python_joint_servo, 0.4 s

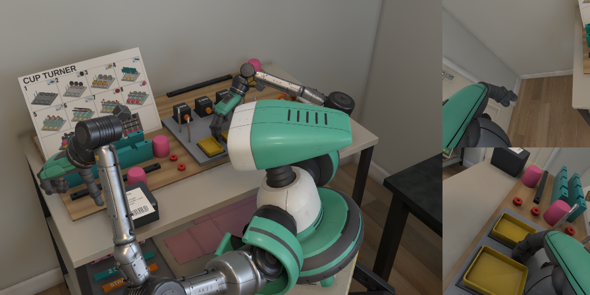R joints 132 103 -99 109 -56 85 141, 407 -386 49, -16 13 -98, 60 80 1, 72, tips 15 3 125, 24 90 126, 6 90 125, -10 40 62, -22 39 56. L joints 148 62 -66 87 90 -116 26, 458 347 368, 0 0 -100, -100 0 0, 96, tips 15 12 123, 24 -105 124, 6 -106 125, -10 -40 66, -21 -39 59. Torso joints 110. Base. Camera -115 932 1064, 31 -73 -61, -92 -38 -1
right.servo_j([2.301, 1.793, -1.722, 1.904, -0.980, 1.480, 2.453])
right.gripper.move(0.072)
right.move_thumb(0.015, 0.003, 0.125)
right.move_index(0.024, 0.090, 0.126)
right.move_middle(0.006, 0.090, 0.125)
right.move_ring(-0.010, 0.040, 0.062)
right.move_little(-0.022, 0.039, 0.056)
left.servo_j([2.582, 1.075, -1.159, 1.525, 1.571, -2.020, 0.455])
left.gripper.move(0.096)
left.move_thumb(0.015, 0.012, 0.123)
left.move_index(0.024, -0.105, 0.124)
left.move_middle(0.006, -0.106, 0.125)
left.move_ring(-0.010, -0.040, 0.066)
left.move_little(-0.021, -0.039, 0.059)
torso.move(0.110)
base.move(0.000, 0.000, 0.000)

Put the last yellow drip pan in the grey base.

right.servo_j([2.314, 1.784, -1.674, 1.910, -0.965, 1.519, 2.498])
right.gripper.move(0.073)
right.move_thumb(0.015, 0.002, 0.125)
right.move_ring(-0.010, 0.040, 0.065)
right.move_little(-0.021, 0.039, 0.059)
left.move_little(-0.022, -0.039, 0.059)
